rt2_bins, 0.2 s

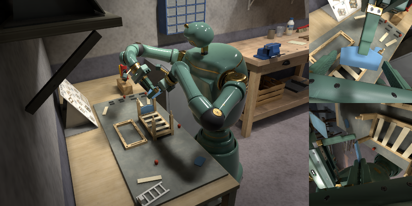R 447 -11 254, -35 62 -71, 36 -61 -71, 4. L 433 13 240, 36 -62 -70, -87 -50 0, 108. Base. Camera 852 991 763, -33 -81 -48, -91 41 -7

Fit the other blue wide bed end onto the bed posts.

0 128 128 128 128 128 128 255 127 130 130 128 128 128 5 128 128 128
